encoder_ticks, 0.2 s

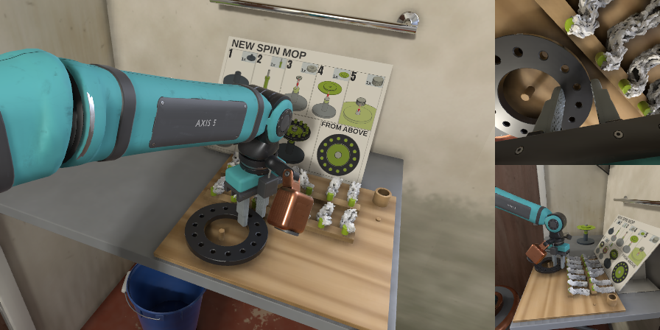R joints 19 0 110 0 69 106, 610 -184 41, 0 0 -100, 82 -57 0, 36. Camera 53 -305 545, 80 20 -56, 28 -96 7
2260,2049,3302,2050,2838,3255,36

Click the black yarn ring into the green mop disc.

2250,2038,3243,2050,2909,3264,0
